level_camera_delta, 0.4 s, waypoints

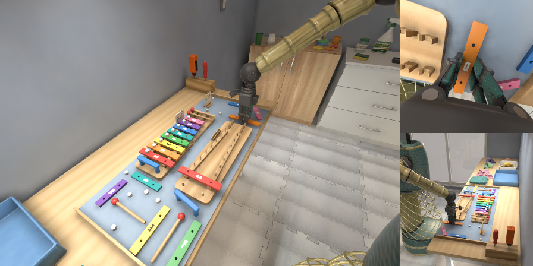R 203 543 759, 0 100 0, 52 0 85, 25. Base. Camera 581, -3 64 77, 100 5 0

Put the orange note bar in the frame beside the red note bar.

R478443466500536500492
